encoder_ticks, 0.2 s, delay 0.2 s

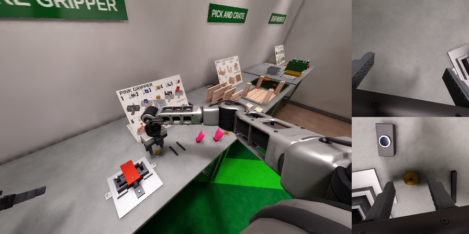R joints 70 25 -86 79 -107 82 39, 488 -106 40, 0 0 -100, 28 -96 0, 51. L joints -2 57 6 132 -122 79 14, 410 296 176, 55 -20 -81, -34 -94 0, 110. Torso joints 439. Base. Camera 118 -37 525, 71 -34 -61, -43 -90 0
2839,2329,1064,2950,828,2979,2491,51,2030,2701,2120,3549,663,2949,2202,110,439,0,0,2048

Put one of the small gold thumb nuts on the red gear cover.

2820,2323,1048,2929,817,2949,2412,51,2031,2701,2119,3549,663,2949,2202,110,439,0,0,2048
